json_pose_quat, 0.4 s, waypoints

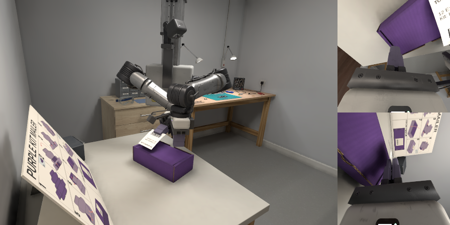R 598 59 121, 80 -49 -34, 29 -18 94, 0. L 698 152 132, 0 0 -100, -97 -25 0, 0. Base. Camera 1341 214 437, -95 -15 -29, -17 98 4
{"right": {"position": [0.598, 0.059, 0.121], "rotation": [0.500, 0.713, 0.403, 0.281], "gripper": 0.000}, "left": {"position": [0.698, 0.152, 0.132], "rotation": [0.000, 0.792, -0.611, -0.003], "gripper": 0.000}, "base": [0.000, 0.000, 0.000]}

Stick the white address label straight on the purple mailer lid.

{"right": {"position": [0.602, 0.088, 0.117], "rotation": [0.499, 0.712, 0.405, 0.283]}, "left": {"position": [0.698, 0.153, 0.132]}}
